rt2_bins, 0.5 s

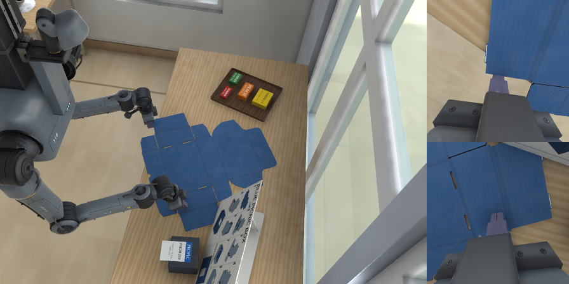R 507 -58 799, 35 12 -93, 32 -95 0, 0. L 285 353 778, 6 3 -100, 37 -93 0, 0. Base. Camera 639 -784 2324, -2 57 -82, 99 10 4

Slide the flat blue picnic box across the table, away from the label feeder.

0 128 128 128 128 128 128 241 128 128 128 128 128 128 254 128 128 128
